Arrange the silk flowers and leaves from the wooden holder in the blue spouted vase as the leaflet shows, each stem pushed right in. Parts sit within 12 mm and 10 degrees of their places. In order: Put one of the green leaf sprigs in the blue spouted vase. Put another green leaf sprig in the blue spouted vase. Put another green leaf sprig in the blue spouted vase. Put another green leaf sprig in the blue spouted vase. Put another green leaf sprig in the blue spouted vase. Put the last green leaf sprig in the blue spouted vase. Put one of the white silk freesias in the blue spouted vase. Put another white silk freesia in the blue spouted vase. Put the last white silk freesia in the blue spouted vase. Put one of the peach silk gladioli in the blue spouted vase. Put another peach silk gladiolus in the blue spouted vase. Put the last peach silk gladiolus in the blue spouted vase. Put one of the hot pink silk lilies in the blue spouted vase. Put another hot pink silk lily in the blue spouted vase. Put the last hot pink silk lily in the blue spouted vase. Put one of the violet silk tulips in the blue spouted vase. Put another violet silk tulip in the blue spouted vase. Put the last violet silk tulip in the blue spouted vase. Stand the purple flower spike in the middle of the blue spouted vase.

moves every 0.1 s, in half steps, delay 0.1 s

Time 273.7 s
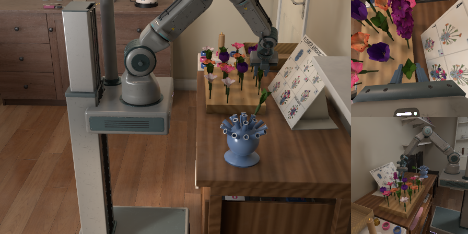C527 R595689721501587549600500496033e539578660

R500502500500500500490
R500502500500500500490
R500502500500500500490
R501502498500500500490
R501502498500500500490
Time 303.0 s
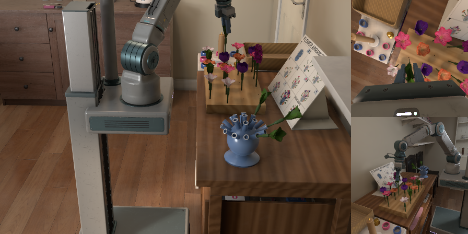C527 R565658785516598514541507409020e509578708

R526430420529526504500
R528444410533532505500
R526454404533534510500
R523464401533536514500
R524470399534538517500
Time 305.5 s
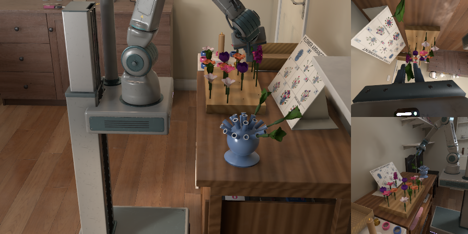C527 R569637647521563575403519512020e494552642

R471522391504532526500e522510479
R468524393502530525500
R465526395502528520500
R462528396500526515500
R460530396500522511500
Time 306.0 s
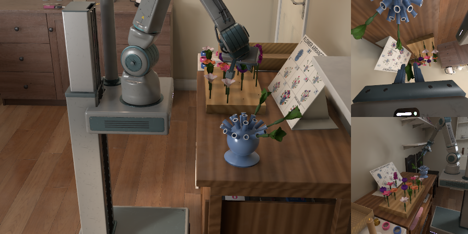C527 R560643618528565570408498539020e499554635

R459532397499518508500
R459534399498514506500
R455536402495510502500
R455540402494508498500
R454542404495506496500
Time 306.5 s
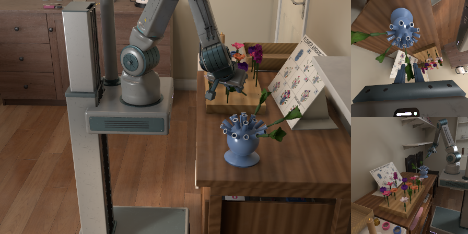C527 R549652592534568564414495551020e506559623

R452544405495504496500
R452546410495502496500
R453552417
R458556425496500498500
R470552448
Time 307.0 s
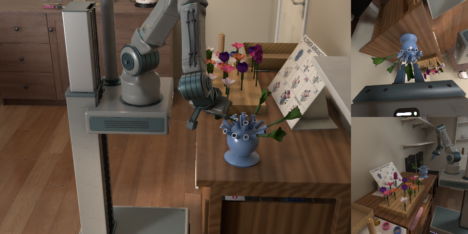C527 R537664568538569562416499554020e511570604

R483544473
R495526491
hold
hold
hold
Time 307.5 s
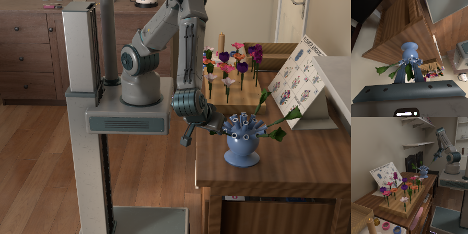C527 R533672562538569561416500554020e512577596

R500500500
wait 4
R499500502
hold
hold
hold
R509504515
R518508529
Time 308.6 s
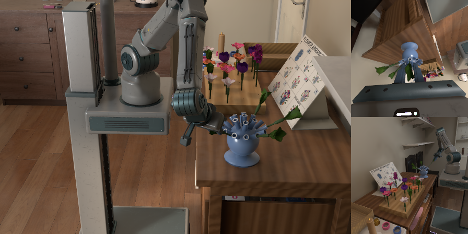C527 R533672563538569561416500554020e512577596

R517512531
R512516523
R510516517
R514516519
R515516522
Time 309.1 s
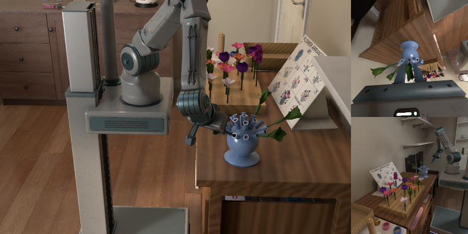C527 R537675569538569561416500554020e514576599

R515518522500502500500
R513516521
R512514518
hold
R504504506
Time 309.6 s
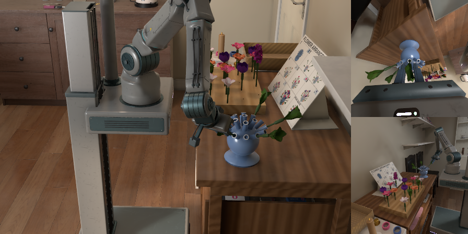C527 R540679574539569561416500554020e516576600

hold
hold
R505504504500500500540
R505504504500498500540
R503502503500500500526
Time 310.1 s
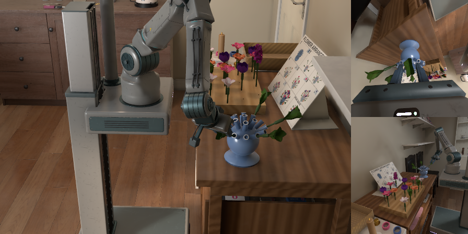C527 R541680574539569561416500554050e516576600

hold
hold
hold
R488484482e499500497
R476468466
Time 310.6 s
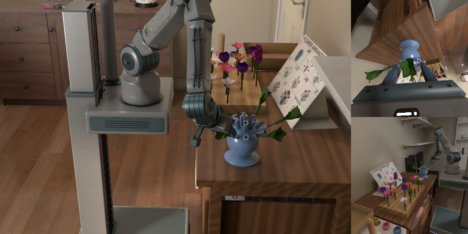C527 R541679575539569561416500554060e516576600

R471456457
R474456465
R488460493
R505470528
R523478569500498500500
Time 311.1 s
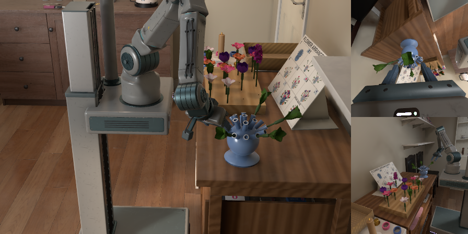C527 R535669568539569560416500555060e512574600

R533486595
R539492606
R538496608
R538498608
R538500608
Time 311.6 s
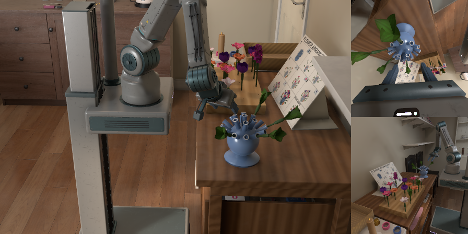C527 R545666593539569561416500554060e510563616

R539500606
R537500601
R529498580
R518498554
R509498525
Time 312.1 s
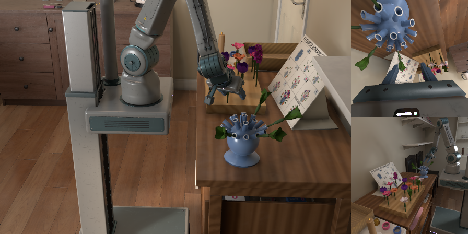C527 R554666618539570561416500554060e505557629

R503500508
hold
hold
R500500500
hold
B497500500
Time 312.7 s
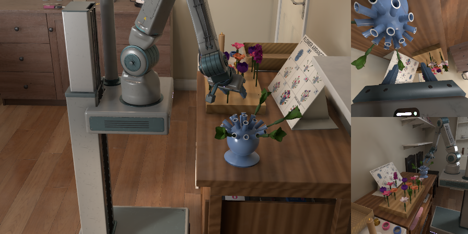C527 R554666620539569561416500554060e504556631

B487500500
B474500500
B460500499
B449500499
B441500500
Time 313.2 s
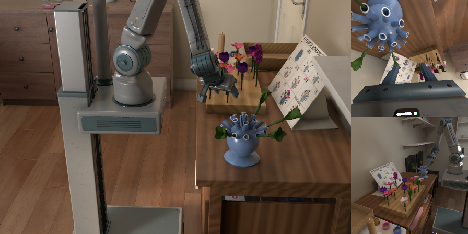C527 R545666621538569561415500553060e494556631

B437500500
B437500500
B439500500
B445500500
B454500500
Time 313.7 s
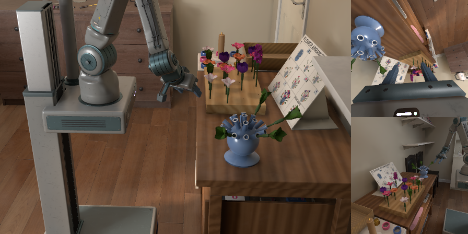C527 R513666622539569561416500554060e462556633

B465500501
B479500501
hold
hold
hold
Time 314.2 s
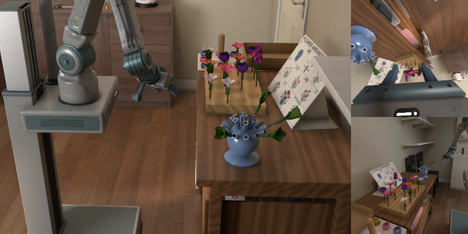C527 R496666623539569561416500554060e446556634

hold
hold
hold
R509482515
R518466534497498501500
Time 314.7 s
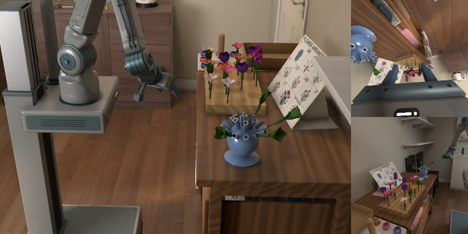C527 R497666623539569561415500553060e447556634

R531466564492496503500
R542476584485494504500
R548488595478490506500
R547496597473486506500
R545502596473482508500
